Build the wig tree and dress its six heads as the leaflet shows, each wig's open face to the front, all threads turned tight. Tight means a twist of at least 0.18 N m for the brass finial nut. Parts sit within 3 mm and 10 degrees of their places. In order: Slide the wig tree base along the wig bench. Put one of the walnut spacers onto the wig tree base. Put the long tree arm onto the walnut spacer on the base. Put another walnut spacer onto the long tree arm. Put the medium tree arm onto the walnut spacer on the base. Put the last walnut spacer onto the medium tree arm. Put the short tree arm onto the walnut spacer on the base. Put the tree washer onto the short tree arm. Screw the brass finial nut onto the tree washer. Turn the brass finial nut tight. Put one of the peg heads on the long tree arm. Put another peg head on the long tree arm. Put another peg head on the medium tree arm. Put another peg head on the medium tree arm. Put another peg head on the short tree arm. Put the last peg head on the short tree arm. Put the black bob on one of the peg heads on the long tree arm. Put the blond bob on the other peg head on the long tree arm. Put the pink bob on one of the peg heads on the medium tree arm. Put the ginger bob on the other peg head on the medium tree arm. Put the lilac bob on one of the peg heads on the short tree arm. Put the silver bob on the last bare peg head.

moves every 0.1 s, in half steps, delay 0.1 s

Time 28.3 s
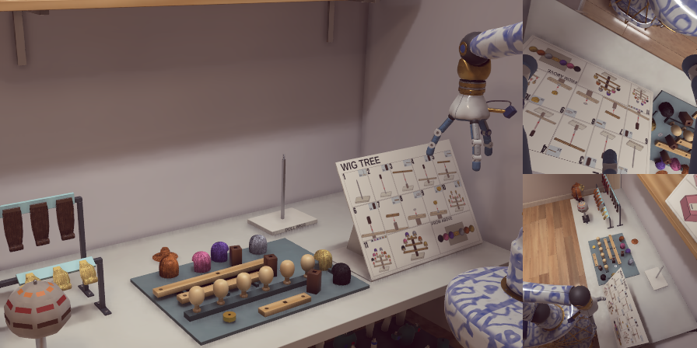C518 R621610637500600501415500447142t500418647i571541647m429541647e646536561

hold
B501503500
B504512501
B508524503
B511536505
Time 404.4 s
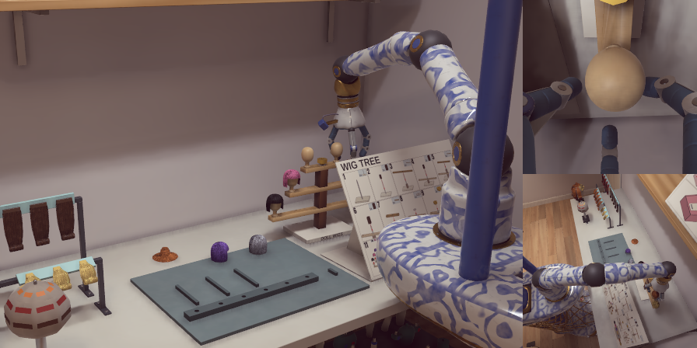C518 R564633713511599506497494600062t500461647i534520647m467519647e597550641

R488412487498488499500t500502500i498499500m502499500
R468432460496478500500t500503499i496498499m504498499
R449460433496470500500t500500501i500501500m500500501
R440482417496466500500e502454467
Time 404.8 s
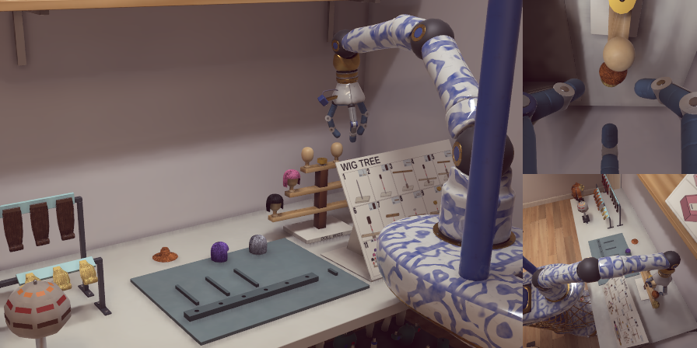C518 R560614709510599506488495599056t500464646i531518646m469518646e596542637

R435492413493464502500t500499500i501501500
R436502417493464502500
R432512422495464502500
R430520426495464502500
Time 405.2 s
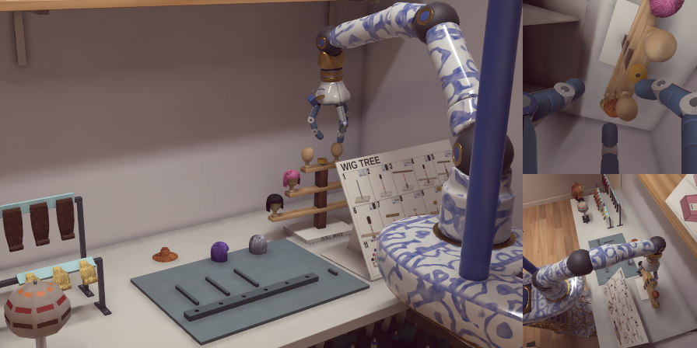C518 R547612691508600505463498593056t500464647i531518646m469518647e595533629

R430526430495464502500
R428534436495464502500e475510503
R427540440495464502500e473518509
R427548444495464502500e465524512
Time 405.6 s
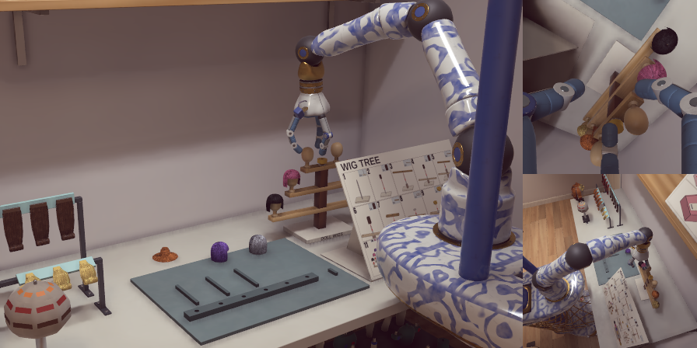C518 R532618676506600504439500579056t500464646i531518646m469518647e591532627

R427552446495464502500e459528512
R425556450497464503500e454536512
R424558453497466503500e453540512
R423560455497466503500e449546510
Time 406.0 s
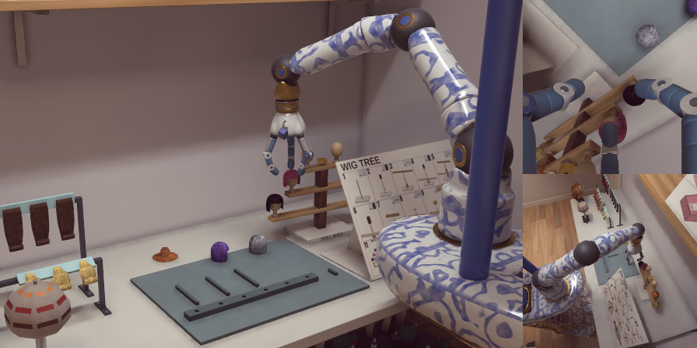C518 R518627665505600502422502563056t500464646i531518646m469518647e582538630

R425562456499464504500e445550509
R423562460499464504500
R424562464499464504500
R422564468499464504500
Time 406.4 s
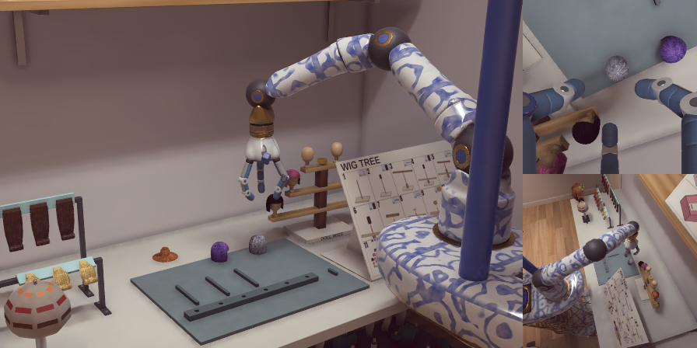C518 R499642655502600501407502538056t500464646i531518646m469518647e570549631

R422564474499464504500
R426560482499466504500
R434556487499470504500
R448544491500478504500
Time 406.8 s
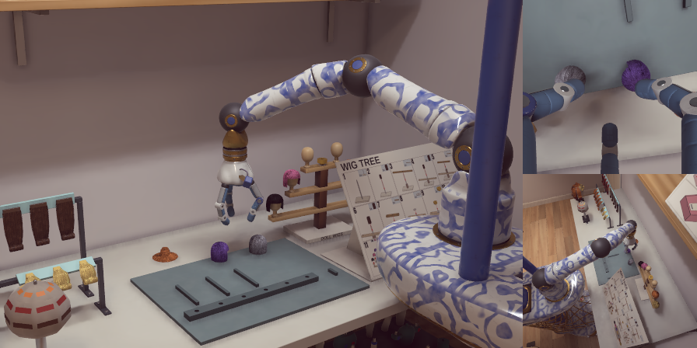C518 R485654649501600500401501515056t500464646i531518646m469518647e556565630

R464530494501484503500
R484514498501492503500
R496504500
hold
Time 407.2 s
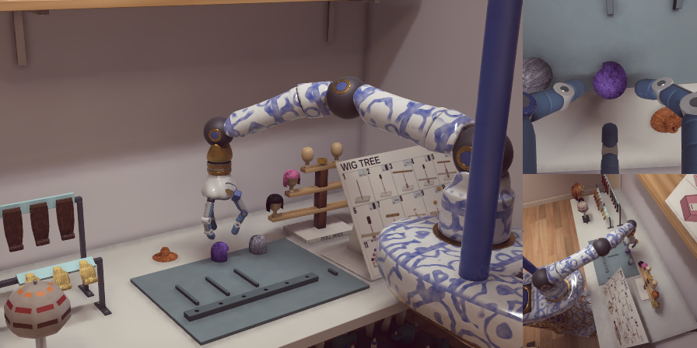C518 R475663647500600499400500499056t500464646i531518646m469518647e549575626

hold
R500514500500492500500
R503530499500482500500
R503538499500484500500
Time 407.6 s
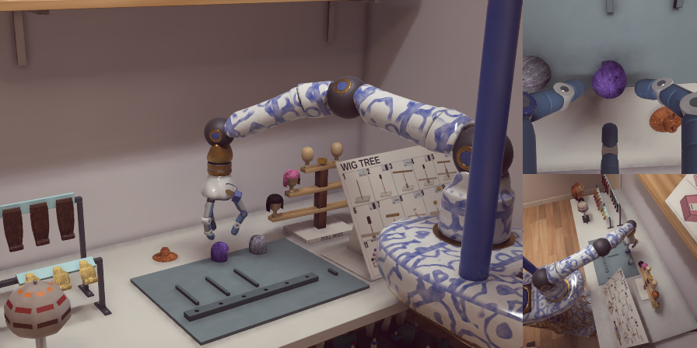C518 R474664647499600499400499497056t500464646i531518646m469518647e549575626

R500540500500492500500
R500538500
R501534498
R500518500
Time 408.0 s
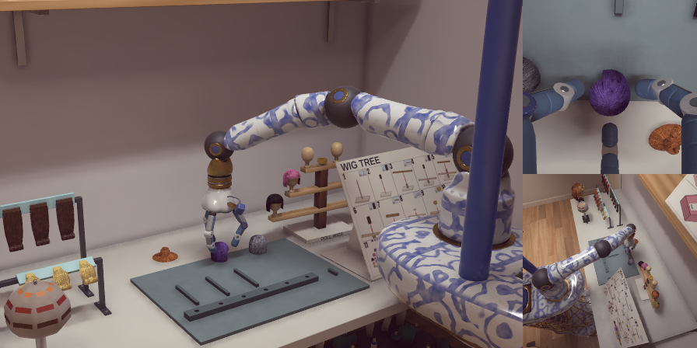C518 R475672647499600499401499489056t500464646i531518646m469518647e548580626

R500506500
hold
Rt500502500i498499500m503498499
Rt500504500i497497500m505497499
